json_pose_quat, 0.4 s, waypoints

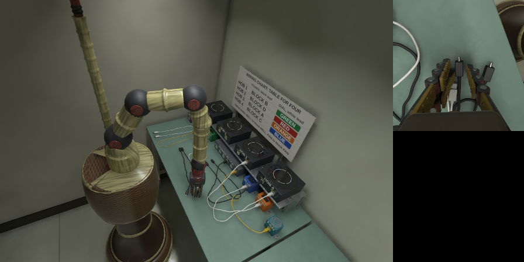R 413 -112 26, 0 -2 -100, -95 30 -1, 29. Base. Camera 124 -779 1164, 27 71 -65, 95 -30 7
{"arm": {"position": [0.413, -0.112, 0.026], "rotation": [0.006, 0.590, -0.808, 0.011], "gripper": 0.029}, "base": [0.000, 0.000, 0.000]}

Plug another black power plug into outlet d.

{"arm": {"position": [0.417, -0.106, 0.019], "rotation": [0.009, 0.589, -0.808, 0.013], "gripper": 0.027}}
